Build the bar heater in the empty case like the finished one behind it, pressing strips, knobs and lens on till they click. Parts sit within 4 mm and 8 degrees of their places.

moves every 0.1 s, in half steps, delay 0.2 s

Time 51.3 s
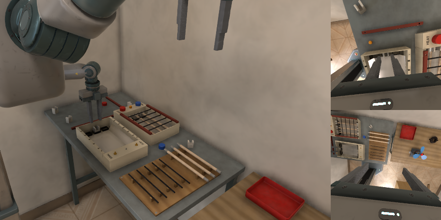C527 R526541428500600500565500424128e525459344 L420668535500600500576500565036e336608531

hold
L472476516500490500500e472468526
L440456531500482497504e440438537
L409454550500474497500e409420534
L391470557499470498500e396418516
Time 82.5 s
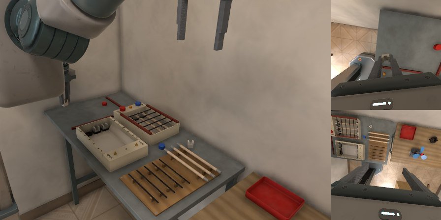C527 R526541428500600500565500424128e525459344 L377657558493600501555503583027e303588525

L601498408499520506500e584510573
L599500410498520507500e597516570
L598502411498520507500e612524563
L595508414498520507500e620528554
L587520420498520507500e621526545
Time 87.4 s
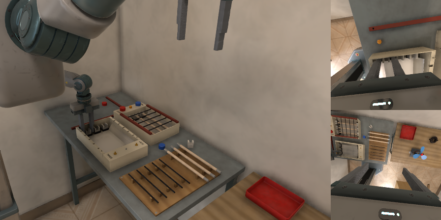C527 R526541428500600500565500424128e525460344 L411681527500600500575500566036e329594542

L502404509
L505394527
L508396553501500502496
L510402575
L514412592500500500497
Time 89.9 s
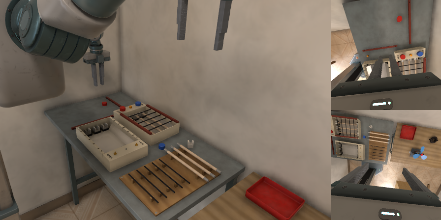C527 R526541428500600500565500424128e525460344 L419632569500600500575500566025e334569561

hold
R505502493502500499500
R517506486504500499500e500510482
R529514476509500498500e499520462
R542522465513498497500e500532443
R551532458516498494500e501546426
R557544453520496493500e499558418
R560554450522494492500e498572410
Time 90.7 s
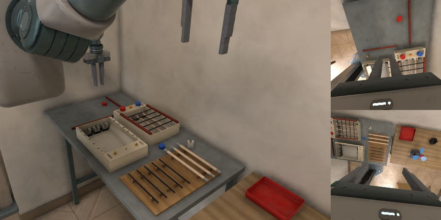C527 R532544424501600506566504425128e525465335 L419632569501600500575500566025e334569561

R556562451523492494500e499584408
R548570458525488492500e498596410
R537578467525486492500e499604418
R525582477525484492500e500610425
R514582488525482492500e500612438
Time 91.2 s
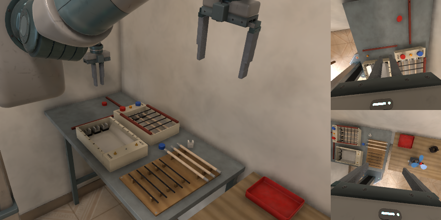C527 R543556415505597522570513430128e524483315 L419632569501600500575500566025e334569561

R504580502525480492500e502610449
R496574511523480494500e503604463
R488564517522482495500e503594472
R484552521519484495500
R484538518515486496500
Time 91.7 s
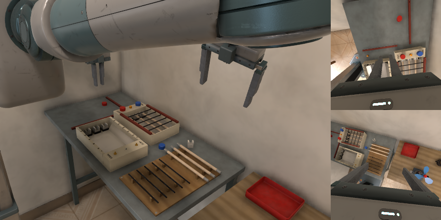C527 R545575415505591541580521445128e524507304 L419632569500600500575500566025e334569561

R486526514510490497500
R491514508506494498500
hold
hold
hold
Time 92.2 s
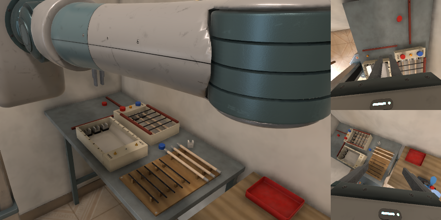C527 R543581418504587548585523452128e524517302 L419632569500600500575500566025e334569561

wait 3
R499504496
R504514492497500500500
R507526486497498500500e502526499
R513542481496498498500e503548500
R515556480493496498500 Le504508499
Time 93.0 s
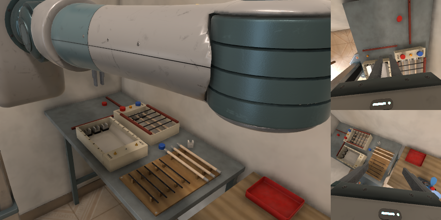C527 R544583418503588548585523452128e525518302 L419632569500600500575500566025e334569561

R518572477490496498500
R515588477489494499500e506594508
R513600479487492497500
R506610482485490497500
R498622488483488498500
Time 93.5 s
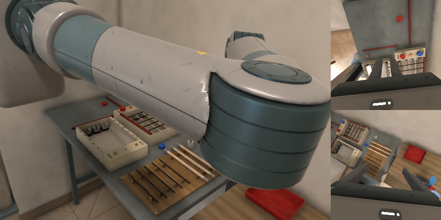C527 R548598414502591542587519454128e525534303 L419632569500600500575500566025e334569561

R492628496482484500500
R484632506480482498500
R476632515477478498500
R466628525477476498500
R460622533477474498500
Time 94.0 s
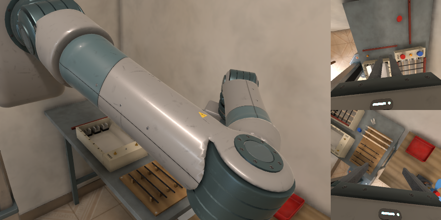C527 R546625413499595530592513463128e526561311 L419632569500600500575500566025e334569561

R454612538478472495500
R452602542478470495500
R452588545479470494500
R455576546482470494500
R457564546484472493500
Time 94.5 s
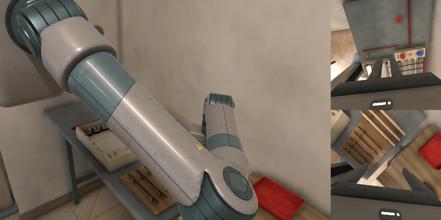C527 R538649422496599514598507481128e526584329 L419632569500600500575500566025e334569561

R460552543485474494500
R465540539488478495500
R472530531491482495500
R478520524493486495500
R486514514495490497500
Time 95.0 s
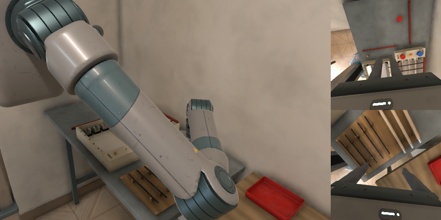C527 R530660431499600503600501498128e525595344 L419632569500600500575500566025e334569560

R492506506
hold
hold
hold
hold
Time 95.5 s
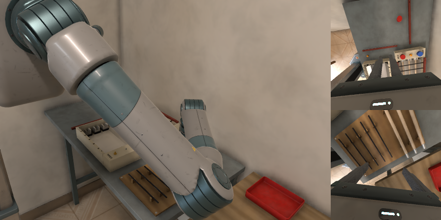C527 R528662433500600500600500503128e525597348 L419632569500600500575500566025e334569560

hold
R499498496
hold
hold
R499498498
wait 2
R502498514500500500496
R505500535500500500485
R509502568
R513504593500500500489
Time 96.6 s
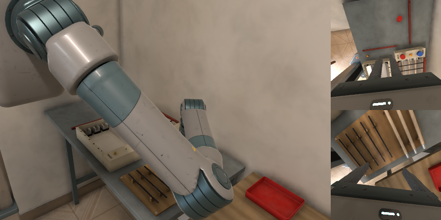C527 R529662435500600500600500503113e525597350 L419632569500600500575500566025e334569561

R518504615
R518504625500500500489
R519504632
R518504631502500499488
R518504631
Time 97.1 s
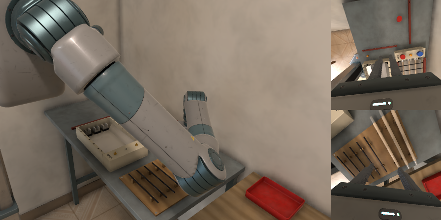C527 R533664461499600499600501503079e526602374 L419632569500600500575500566025e334569561

R519504630502500499487
R521504631
R521506631502500499483
R521508631
R518510628502500499497
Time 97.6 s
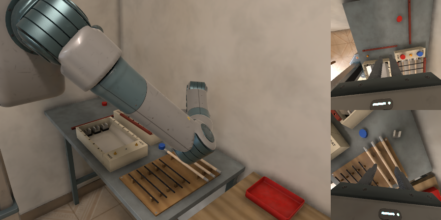C527 R537665486499600499600501503049e525600402 L419632569500600500575500566025e334569560

R517514618
R516518604
R511522576
R508522550
R505516522
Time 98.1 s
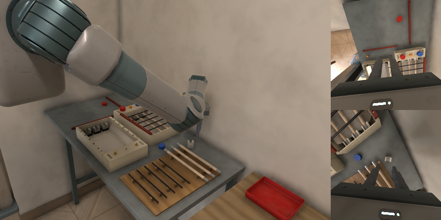C527 R541668511499600499600501503046e518592429 L419632569500600500575500566025e334569560

R504508507
hold
R500498497
hold
hold
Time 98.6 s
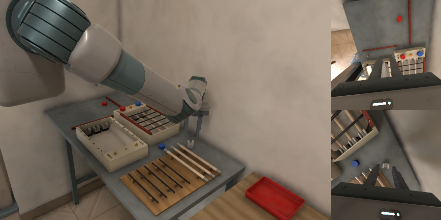C527 R541671514500600500600500503046e516590433 L419632569500600500575500566025e334569560

R499514496
R501532494
R501544494
R502546496
R500542497
R499536496
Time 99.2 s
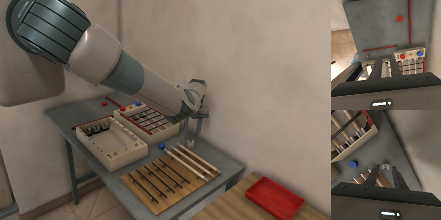C527 R542677514499600500600501503046e514591435 L419632569500600500575500566025e334569560

R499522496
hold
hold
R499498496499500498460
R499498496499500498460
